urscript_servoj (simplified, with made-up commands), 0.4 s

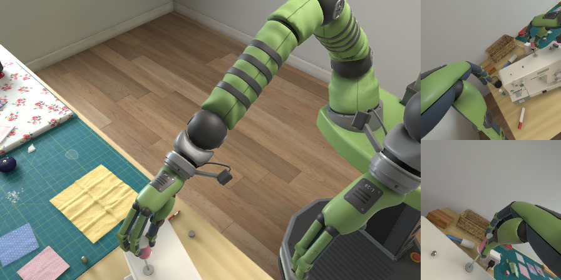R joints -32 47 -28 78 -31 -3 31, 874 -53 394, 45 10 -89, 87 19 46, 26, tips 15 22 147, 23 62 144, 6 63 144. L joints -18 14 -2 93 -37 45 30, 653 192 503, 0 0 -100, -100 0 0, 118, tips 15 27 141, 23 -110 144, 6 -110 144. Torso joints 528. Camera 973 336 1041, -39 -59 -70, -82 58 -3
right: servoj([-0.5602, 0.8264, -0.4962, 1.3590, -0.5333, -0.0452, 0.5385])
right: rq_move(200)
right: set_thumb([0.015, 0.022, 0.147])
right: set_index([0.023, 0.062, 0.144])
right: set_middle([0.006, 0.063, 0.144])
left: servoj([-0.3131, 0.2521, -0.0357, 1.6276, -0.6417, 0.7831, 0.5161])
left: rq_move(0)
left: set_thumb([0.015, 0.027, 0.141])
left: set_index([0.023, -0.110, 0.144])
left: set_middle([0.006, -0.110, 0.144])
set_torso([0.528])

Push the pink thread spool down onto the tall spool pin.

right: servoj([-0.5689, 0.8571, -0.5311, 1.3775, -0.5120, -0.0937, 0.5431])
right: rq_move(232)
right: set_thumb([0.015, 0.028, 0.147])
right: set_index([0.022, 0.056, 0.143])
right: set_middle([0.006, 0.060, 0.143])
